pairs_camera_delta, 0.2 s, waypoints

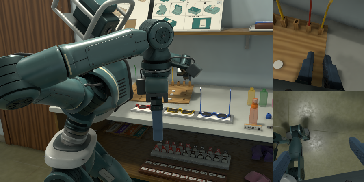R 51 76 653, 5 95 31, -7 31 -95, 110. L 317 -78 1701, 24 40 88, 96 5 -28, 18. Base. Camera 1365, -5 -95 -31

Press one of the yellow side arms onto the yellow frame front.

R: position x=+0 y=+0 z=+0 | L: position x=+14 y=-10 z=+45 rotation rx=+0.3 ry=-0.3 rz=-0.4 | base forward=+0 left=+0 turn_left=+0.0
